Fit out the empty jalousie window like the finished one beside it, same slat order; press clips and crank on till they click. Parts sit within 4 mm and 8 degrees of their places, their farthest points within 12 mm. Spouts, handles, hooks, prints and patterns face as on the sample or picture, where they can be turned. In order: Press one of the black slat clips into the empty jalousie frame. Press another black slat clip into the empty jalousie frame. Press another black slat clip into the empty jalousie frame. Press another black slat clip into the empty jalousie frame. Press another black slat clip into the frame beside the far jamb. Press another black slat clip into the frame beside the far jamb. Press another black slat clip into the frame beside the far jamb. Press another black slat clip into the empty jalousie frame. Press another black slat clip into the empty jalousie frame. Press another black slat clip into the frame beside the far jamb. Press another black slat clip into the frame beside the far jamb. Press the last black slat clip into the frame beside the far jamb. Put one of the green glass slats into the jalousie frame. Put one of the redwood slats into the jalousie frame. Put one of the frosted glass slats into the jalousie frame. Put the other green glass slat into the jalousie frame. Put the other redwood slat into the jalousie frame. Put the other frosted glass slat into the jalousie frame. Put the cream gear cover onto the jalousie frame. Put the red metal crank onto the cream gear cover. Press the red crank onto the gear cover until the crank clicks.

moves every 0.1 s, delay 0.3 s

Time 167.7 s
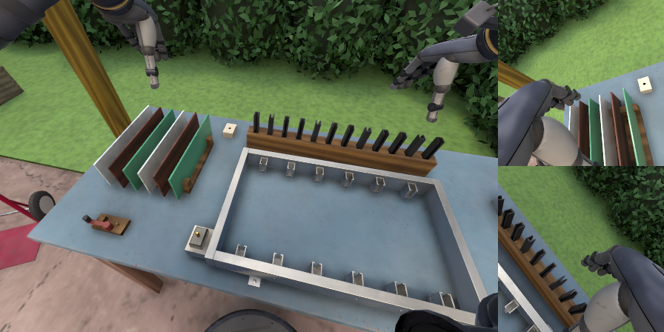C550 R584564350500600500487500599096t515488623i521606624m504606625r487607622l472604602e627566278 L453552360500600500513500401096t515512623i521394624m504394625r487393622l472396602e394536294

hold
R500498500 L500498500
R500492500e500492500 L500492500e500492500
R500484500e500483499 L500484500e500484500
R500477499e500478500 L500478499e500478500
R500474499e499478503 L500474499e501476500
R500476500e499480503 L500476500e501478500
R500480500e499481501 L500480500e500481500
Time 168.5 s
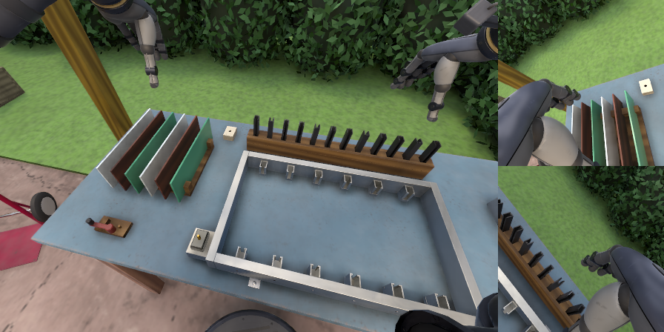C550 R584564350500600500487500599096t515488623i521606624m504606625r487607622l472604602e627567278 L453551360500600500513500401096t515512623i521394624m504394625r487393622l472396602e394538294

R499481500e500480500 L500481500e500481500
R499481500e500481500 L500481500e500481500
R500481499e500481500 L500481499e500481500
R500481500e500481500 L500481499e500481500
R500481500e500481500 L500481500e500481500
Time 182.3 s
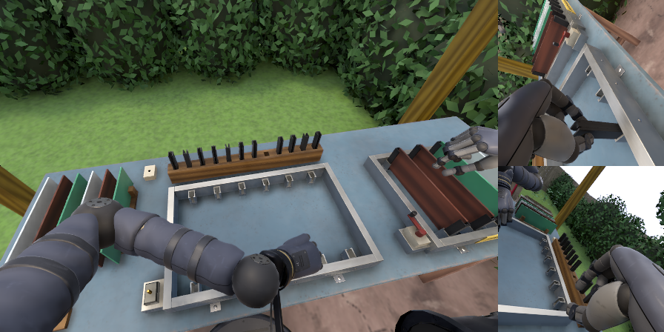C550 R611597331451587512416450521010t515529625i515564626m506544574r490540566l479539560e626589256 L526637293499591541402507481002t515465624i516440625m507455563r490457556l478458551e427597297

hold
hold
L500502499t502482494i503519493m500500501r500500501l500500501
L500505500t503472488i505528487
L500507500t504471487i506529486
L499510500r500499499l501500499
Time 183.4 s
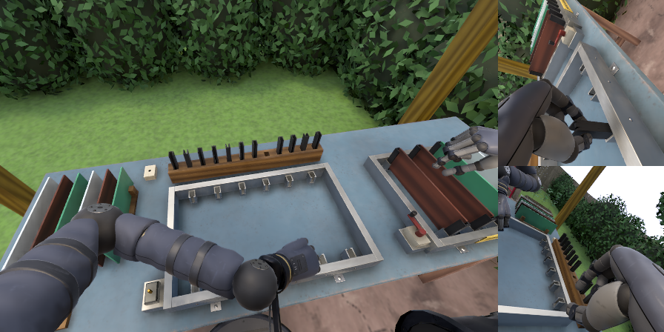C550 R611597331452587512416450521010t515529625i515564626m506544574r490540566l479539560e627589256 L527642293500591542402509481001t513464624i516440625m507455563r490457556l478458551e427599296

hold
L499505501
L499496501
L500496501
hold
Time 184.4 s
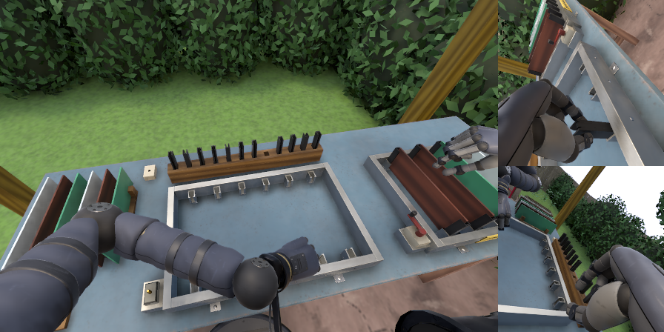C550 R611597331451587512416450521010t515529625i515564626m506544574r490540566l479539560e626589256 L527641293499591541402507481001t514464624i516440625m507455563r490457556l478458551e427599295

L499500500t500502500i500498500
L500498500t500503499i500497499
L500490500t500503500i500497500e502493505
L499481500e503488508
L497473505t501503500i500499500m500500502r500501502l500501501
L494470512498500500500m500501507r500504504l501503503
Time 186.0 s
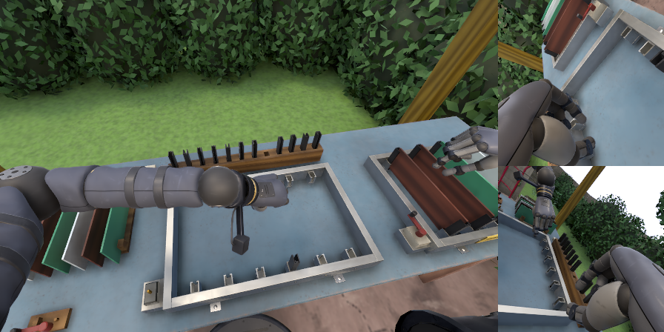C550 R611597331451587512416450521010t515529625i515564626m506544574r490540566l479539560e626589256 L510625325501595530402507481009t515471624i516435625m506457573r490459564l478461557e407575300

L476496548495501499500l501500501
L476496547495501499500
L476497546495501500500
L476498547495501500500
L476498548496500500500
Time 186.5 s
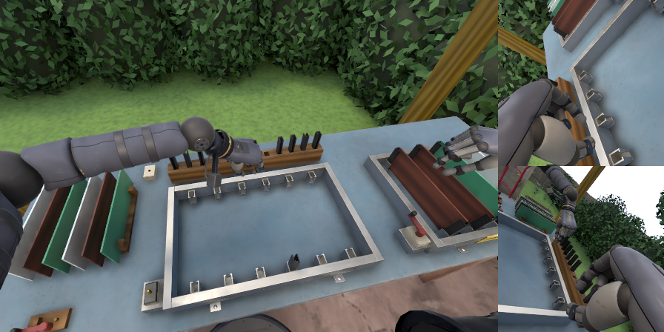C550 R611597331451587512416450521010t515529625i515564626m506544574r490540566l479539560e626589256 L497623352502598521402506481009t515471624i516435625m506457574r490460566l479461559e404568300

L477501546496500500500
L481509539497500500500
L485517529498500500500
L491521515
L496521504
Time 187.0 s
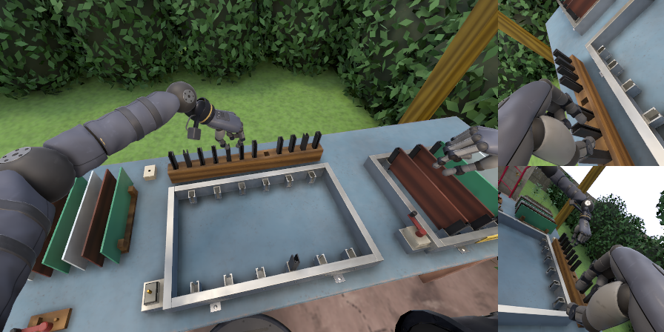C550 R611597331452587512416450521010t515529625i515564626m506544574r490540566l479539560e626589255 L484622378503599511402505481009t515471624i516435625m506457574r490460566l479461559e416570305

L498518500
L499514500e504503500
L500508500500500500500
L500502501
hold
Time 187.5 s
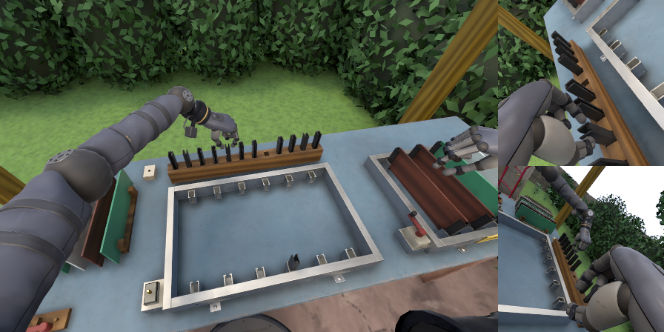C550 R611597331451587512416450521010t515529625i515564626m506544574r490540566l479539560e626589255 L480631385503600509402505482009t515471624i516435625m506457574r490460566l479461559e427574307

hold
Lt500498501i500503501
Lt500497501
Lt500496500i500504500
Lt500495500i500507500
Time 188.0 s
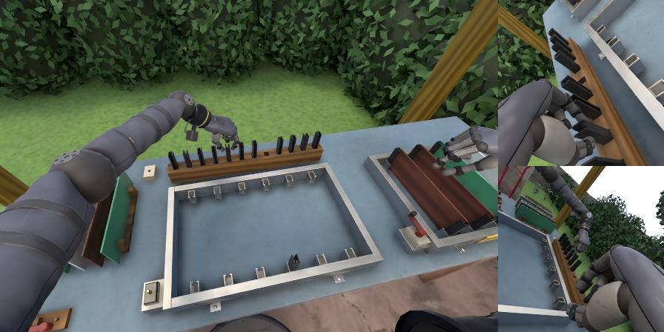C550 R611597331451587512416450521010t515529625i515564626m506544574r490540566l479539560e626589256 L480634385503600509402505482009t515471624i516435625m506457574r490460566l479461559e428574307

Lt500495500i500507500
Lt500499499i500503499
Lt501494498i501506497m500500499r500500499l500500499
Lt501490496i502509496m500500497r500500497l500500497
L500499500t501487496i502510496
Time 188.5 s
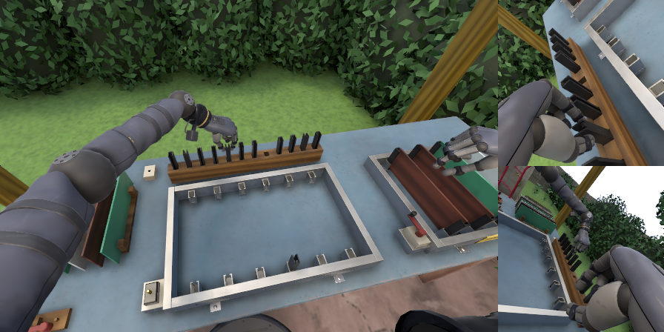C550 R611597331451587512416450521010t515529625i515564626m506544574r490540566l479539560e626589256 L480634386503600509402505482004t515467625i515440627m506457574r490460566l479461559e428574307

L500490499m500500497r500500497
L500481499i501511497m500500497r500500497l501499498
L500474499m500500497l501499498
L501470496m500500497r500500497l501499498
L505474482i502511496m500500497r500500497l500500498
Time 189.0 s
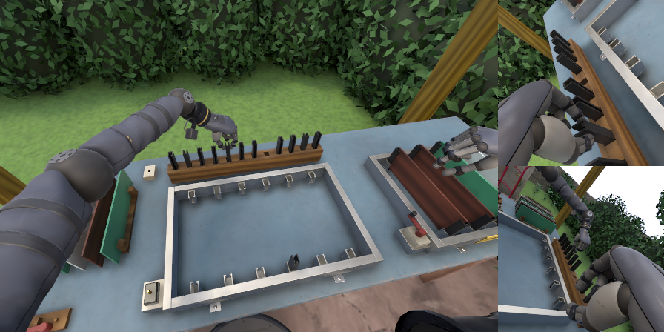C550 R611597331451587512416450521010t515529625i515564626m506544574r490540566l479539560e626589255 L480631385503600509402505482002t515466624i516441625m506456571r490460563l479461556e427574307

L508482467e462493490
R499499499 L510492456m500500497r500499497l500500498e461495487
L512499451e465496486
L514502449m500500497l500499498
L515502450
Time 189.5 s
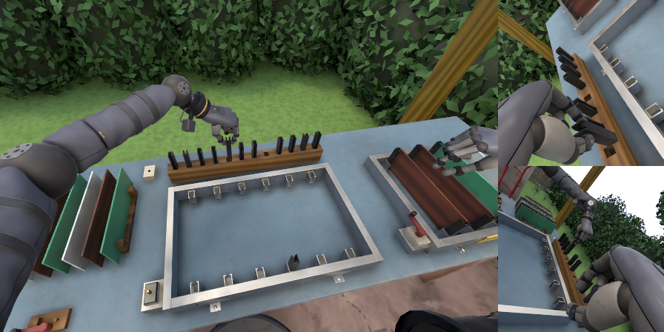C550 R611597331451587512416450521010t515529625i515564626m506544574r490540566l479539560e626589255 L483619375503600510402505481003t515466624i516441626m506456567r490460559l479460553e415568305

L514502450m500499498r499499499l500499499
L513501450e484495491
L513501451e487493493
L514502451t502488497r500498499
L514503450
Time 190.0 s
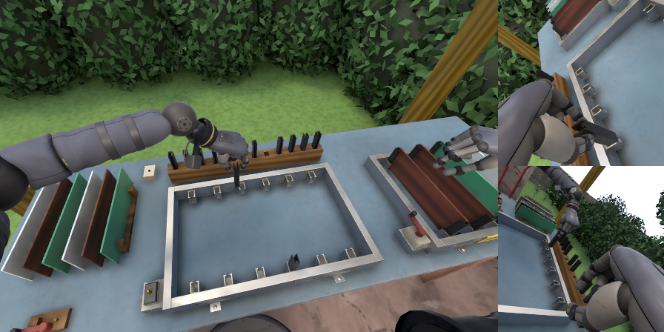C550 R611597331451587512416450521010t515529625i515564626m506544574r490540566l479539560e626589255 L489620350503599510402505481003t515466624i516441625m506456563r490459557l478459551e399567298

L513502451
L513502451
L513502450
L513502450
L514503452
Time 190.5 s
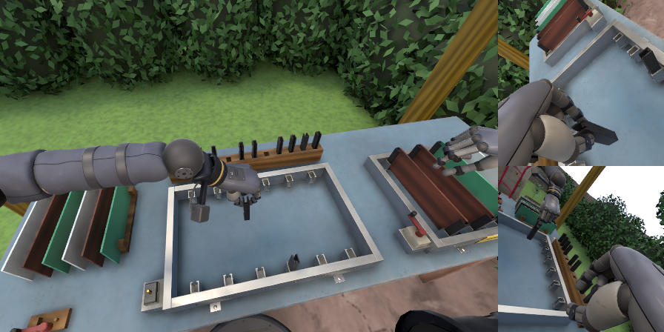C550 R611597331451587512416450521010t515529625i515564626m506544574r490540566l479539560e626589255 L497621323503599510402505482003t515466624i516441626m506455563r490457556l478459551e394566295

L513507456e513515504
L510512461e513519502
L506515474
L503514488
L501509496
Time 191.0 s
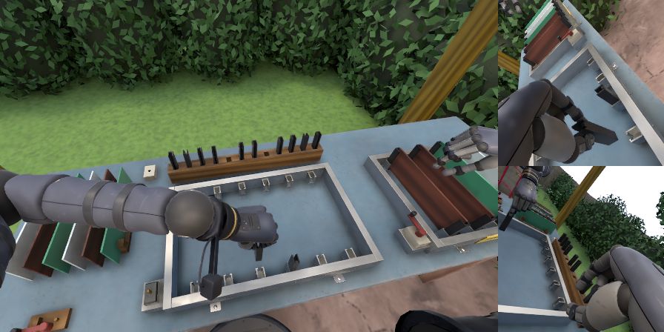C550 R611597331451587512416450521010t515529625i515564626m506544574r490540566l479539560e626589255 L504624294503599509402505482003t515466624i516441626m506455563r490457556l478459551e398574296

hold
hold
hold
L499502501500498500500
L499504502500496500500
L500504501500496501500
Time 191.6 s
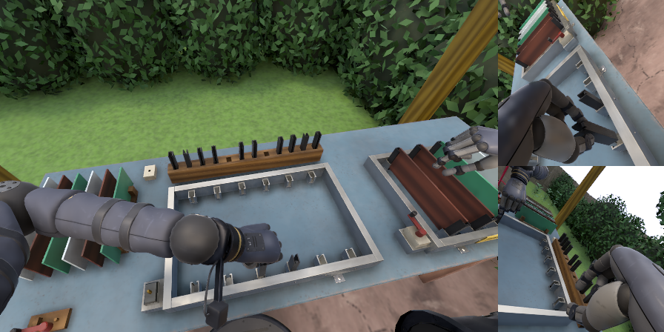C550 R611597331451587512416450521010t515529625i515564626m506544574r490540566l479539560e626589255 L506629289503600509402505482003t515466624i516441626m506455563r490457556l478459551e401580295

L501504500
L501504500500499500500
L500505500
L499507500
L499509500
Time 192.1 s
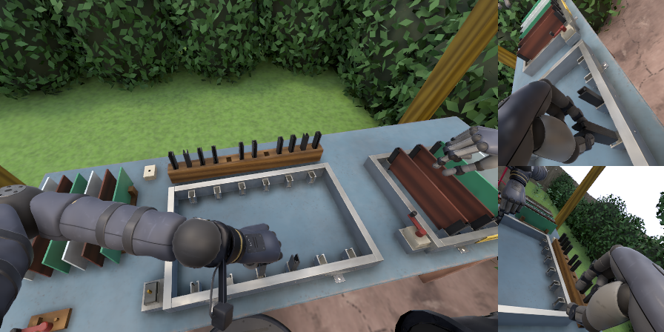C550 R611597331451587512416450521010t515529625i515564626m506544574r490540566l479539560e626589255 L506631289502600509403504477003t515466624i516441626m506455563r490457556l478459551e402582294

L500512500
L500514500
L500513500
L500511499
L499507499
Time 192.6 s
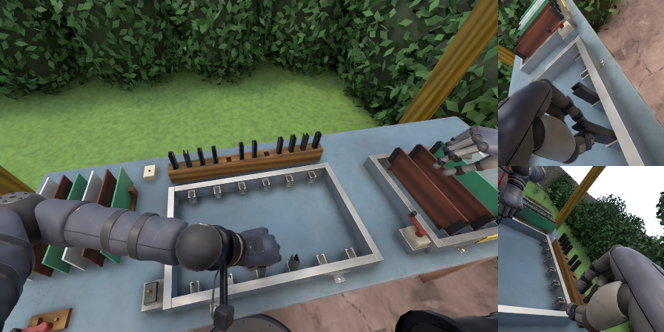C550 R611597331451587512416450521010t515529625i515564626m506544574r490540566l479539560e626589255 L506636290502600509403504476003t515466624i516441626m506455563r490457556l478459551e402585293

hold
hold
hold
L500502500t503481493i503518493m500500501r500500501l500500501
L500504500t504471487i505527487
L500507500t504470486i505529486
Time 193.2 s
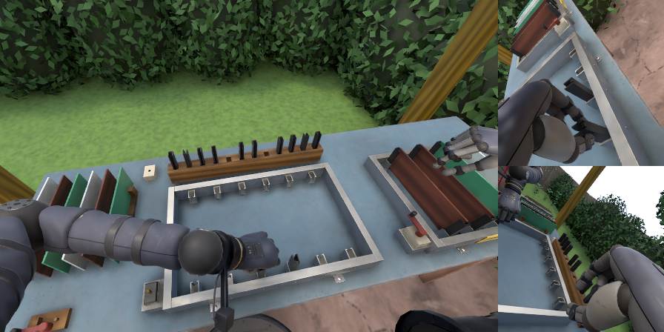C550 R611597331451587512416450521010t515529625i515564626m506544574r490540566l479539560e626589255 L506640289502600509403504476003t515466624i516441626m506455563r490457556l478459551e401588291

L500510500
L499513500i505530485m500500499r500500499l501500499
L499517500i505530485
L499517500
L499515500
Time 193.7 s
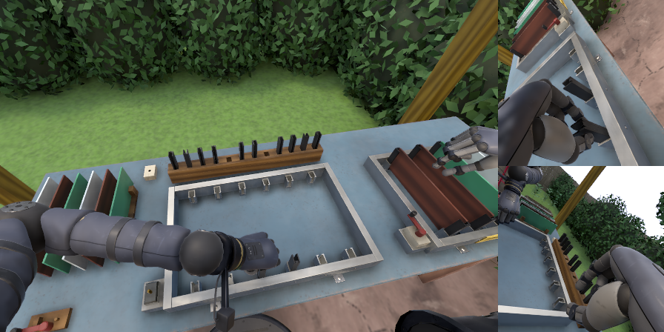C550 R611597331452587512416450521010t515529625i515564626m506544574r490540566l479539560e627589256 L506641290503599510403505477001t515465624i516441625m506455564r490457557l478458552e402589291

L499509500
L499502500
L499499500e501495503
L499496500
hold
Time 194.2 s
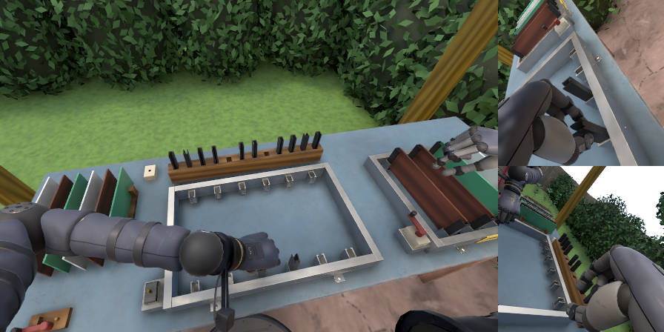C550 R611597331451587512416450521010t515529625i515564626m506544574r490540566l479539560e626589256 L506641290503599510403505477002t515465623i516442625m506455563r490457556l478458551e401590291

hold
L499498499t502478492i504523490
L500499499t501492498i501508498
L499499500t500501500i500499500
L499498500t501502500i501498500
L500489500t500503500i500497500
L499479501t500504500i500497500
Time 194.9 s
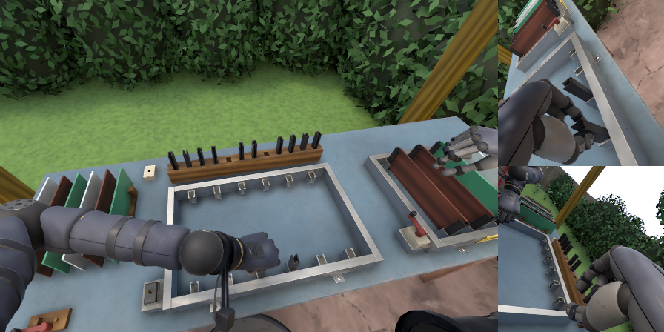C550 R611597331451587512416450521010t515529625i515564626m506544574r490540566l479539560e626589255 L506641289502600509403504476003t515466624i516441626m506455563r490457556l478458551e401589291

L495473506499500500500
L490471515m500501504r500501504l500500502
L481478528498500500500l500501503
L473488539498501499500m500501508r500502507l501502506
L469494544498501499500i499500499m500500505l500501504
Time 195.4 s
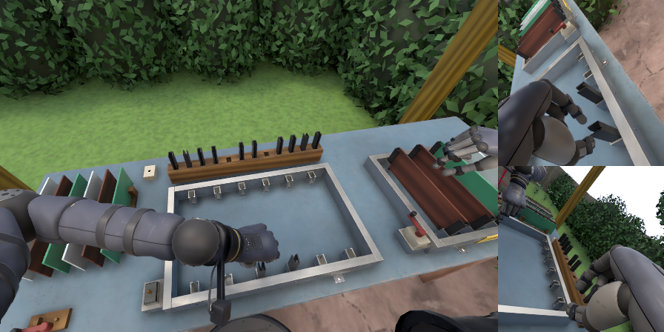C550 R611597331451587512416450521010t515529625i515564626m506544574r490540566l479539560e626589255 L504631292502600509403504476010t515470624i516436626m506455563r490457556l478458551e400583293

L468496545497501499500m500500503r500500503
L469497545m500500502r500500502l500500502
L470497545498500499500m500500502r500500502
L470497545497501499500m500500502
L469497545497501500500m500500502r500500502l500500501e497496498
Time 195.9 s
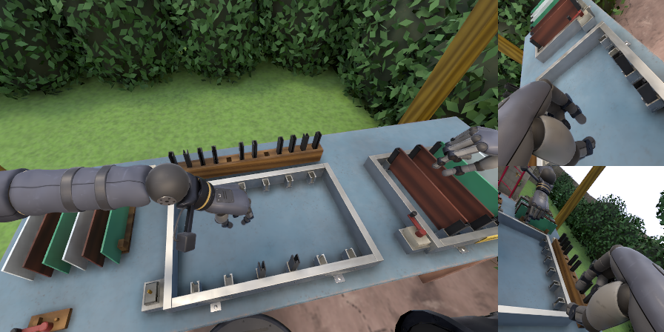C550 R611597331451587512416450521010t515529625i515564626m506544574r490540566l479539560e627589255 L489626314504600504403505477009t515471624i515435625m507456570r490459563l478460556e388568289

L469497544498501500500m500500502r500501501l500500501e501499501
L469497544498501499500e503501503
L469498544498501499500
L470497545498501500500l501501501
L470497545498501500500
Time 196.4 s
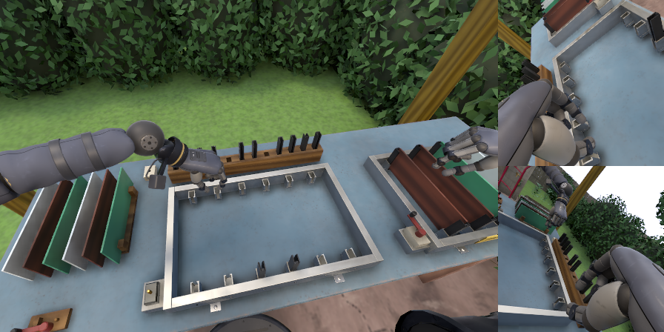C550 R611597331451587512416450521010t515529625i515564626m506544574r490540566l479539560e626589255 L474624336505600500403505478009t515471624i515435625m507457573r490459566l478460558e385565287

L469497545498501500500
L469498544498501500500
L471500543498500500500e533498523
L476506536e535499522
L481513528499500501500e539501519
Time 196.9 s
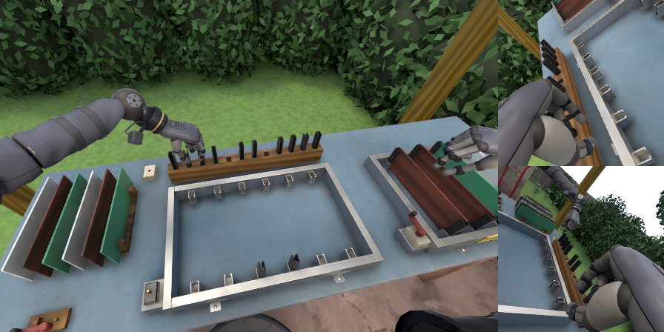C550 R611597331452587512416450521010t515529625i515564626m506544574r490540566l479539560e626589255 L455622364507600495402505480010t515471624i515435625m507457574r490460566l479461560e392567293

L487518518
L493519508
L497519502
L498518500
L499512500
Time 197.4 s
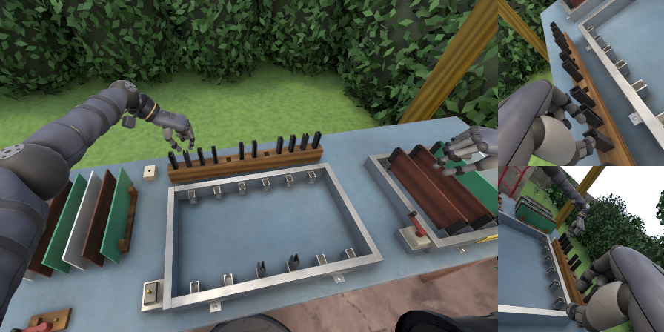C550 R611597331452587512416450521010t515529625i515564626m506544574r490540566l479539560e626589255 L445627378507599492402505481010t515471624i515435625m507457574r490460566l479461560e412568304

L500506500500500500500
hold
hold
hold
Lt500497500i500504500
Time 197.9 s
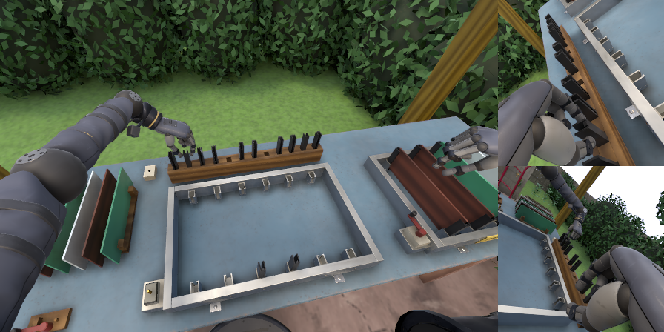C550 R611597331451587512416450521010t515529625i515564626m506544574r490540566l479539560e626589255 L445635379507599492402505480010t515471624i515435625m507457574r490460566l479461560e417572305

hold
Lt500497500
Lt500497500i501504500
Li501504500
Lt500501500i500501500
Lt500497499i500503499l500500499
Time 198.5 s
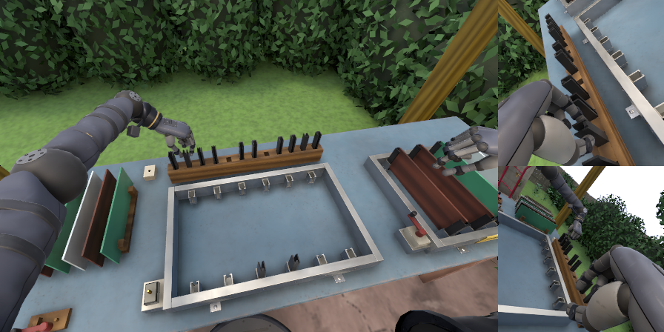C550 R611597331451587512416450521010t515529625i515564626m506544574r490540566l479539560e626589255 L445634379507599492402505480005t515468624i515438625m507457574r490460566l479461560e417572305

Lt501492498i501507498m500500497r500500498l500500498
Lt501489497i501510497r500500497l501500497
Lm500500497r500500497
L500494500t501489497i502510497m500500497r500500497l501500497
L500485500m500500497r500500497
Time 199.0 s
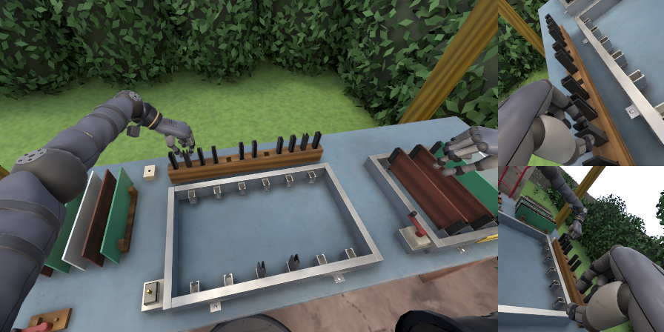C550 R611597331451587512416450521010t515529625i515564626m506544574r490540566l479539560e626589255 L445634379507599492402505480004t515467624i516440625m507456573r490460565l479461559e417572305

L500477499m500500497r500500497l500500498
L501471498m500500497r500500497l500500498
L503472491
L509481479i501511496m500500497r500499497l500499498
L512487471e461494479
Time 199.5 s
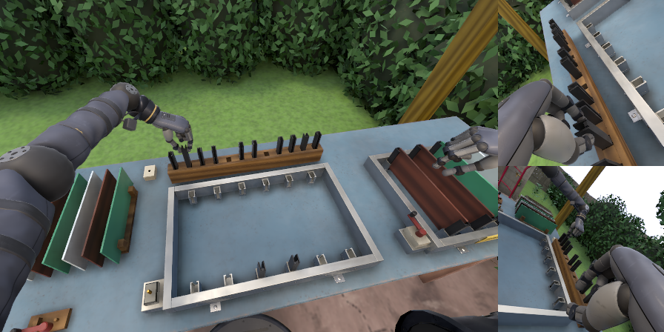C550 R611597331451587512416450521010t515529625i515564626m506544574r490540566l479539560e626589255 L445627379506599492402505480002t515466624i516441625m507456568r491461560l479461555e413569304

L515493463e463495478
L519499455m500499498r499499499l500499499e465497476
L521503451
L522502452
L521502452r500498499l500499499
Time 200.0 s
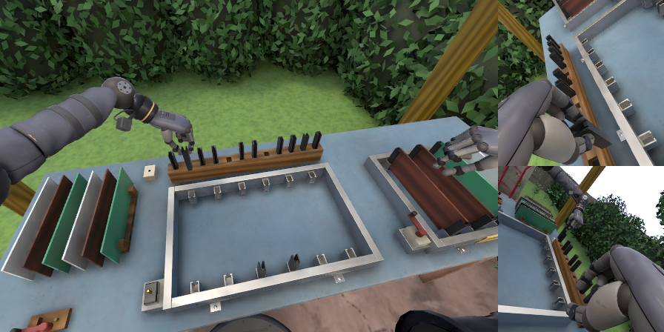C550 R611597331451587512416450521010t515529625i515564626m506544574r490540566l479539560e626589255 L450619367506600493402505480002t515466624i516441625m507456565r491460557l479460552e395565296

L521501452
L521502452e485494485
L521502452
L521501452
L521502452
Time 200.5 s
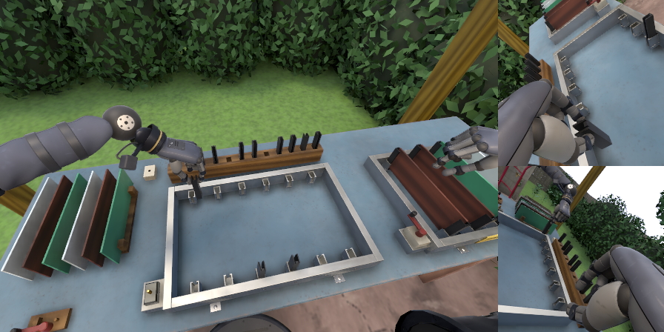C550 R611597331451587512416450521010t515529625i515564626m506544574r490540566l479539560e626589255 L461620340506600493402505480003t515466624i516441625m507455563r490458556l478459551e381565284

L520502453
L520502452
L520502452e499498499
L520503453e502501502
L519506457
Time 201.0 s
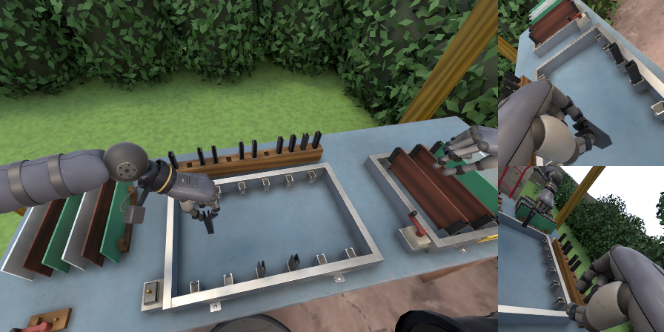C550 R611596331451587512416450521010t515529625i515564626m506544574r490540566l479539560e626589256 L474621311506600493402505480003t515466624i516441625m507455563r490457556l478458551e376563278

L517511461
L511514473
L506515487
L502511496
hold
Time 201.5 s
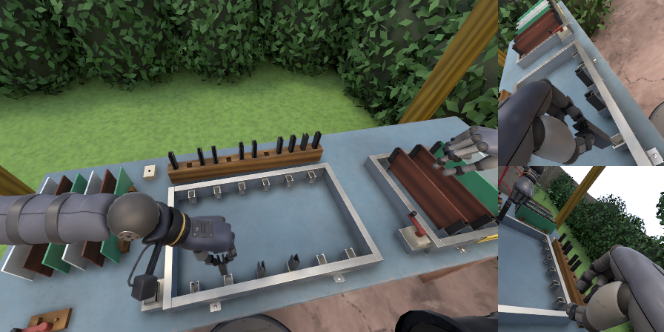C550 R611597331451587512416450521010t515529625i515564626m506544574r490540566l479539560e626589256 L484625287507599492402505480003t515466624i516441625m507455563r490457556l478458551e378567279

hold
hold
L500501501500498500500
L500503501500497500500
L500504501499497500500
L500504500499497500500
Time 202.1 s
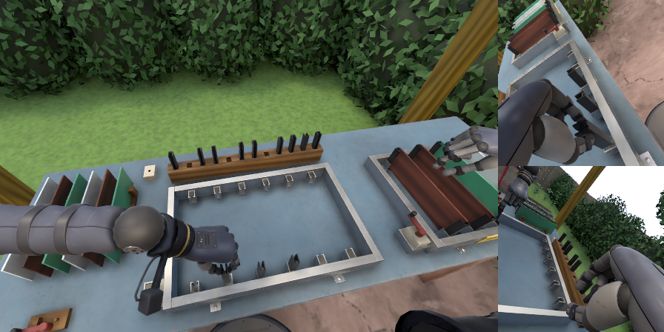C550 R611597331451587512416450521010t515529625i515564626m506544574r490540566l479539560e626589255 L485629285507599492402505480003t515466624i516441625m507455563r490457556l478458551e379571279

L500504500
L500504500
L500506500
L500509500
L500512500
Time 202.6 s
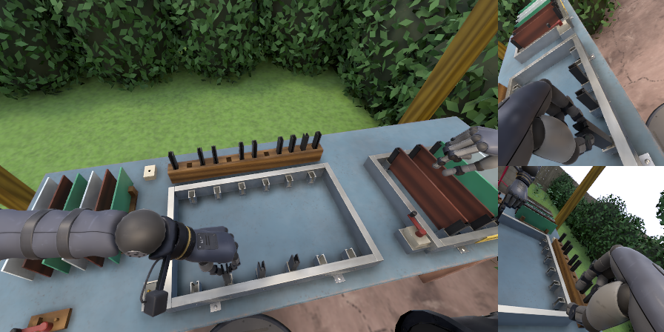C550 R611597331451587512416450521010t515529625i515564626m506544574r490540566l479539560e626589255 L485631286507599491403505475003t515466624i516441625m507455563r490457556l478458551e379573278

L500514500
L500514500
L500511499
L500506499
L500502500
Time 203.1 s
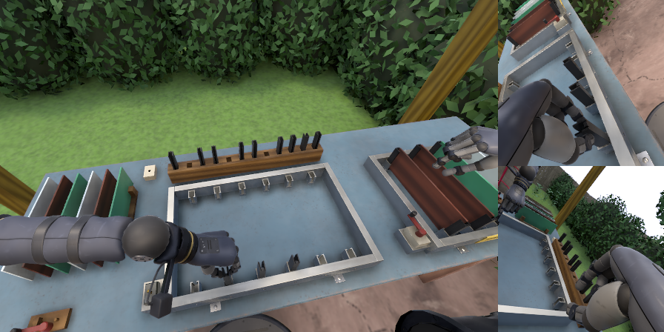C550 R611597331451587512416450521010t515529625i515564626m506544574r490540566l479539560e626589255 L485637286507599491403505475003t515466624i516441625m507455563r490457556l478458551e379577277

hold
hold
L499502500t502486496i502513496
L499505500t503477491i504522491m500500501r500500501l500500501
L500507500t504471487i505527487
L500510500i506528486m499500500r500499500
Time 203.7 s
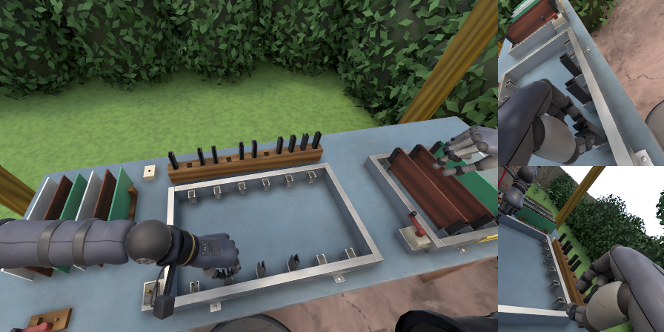C550 R611597331451587512416450521010t515529625i515564626m506544574r490540566l479539560e626589255 L485640286507599492403505476003t515466624i516441625m507455563r490457556l478458551e380578277

L499513499t504471487i506529486
L499516499t503471487i505529486m500500499l500500499
L499516500
hold
L499509500
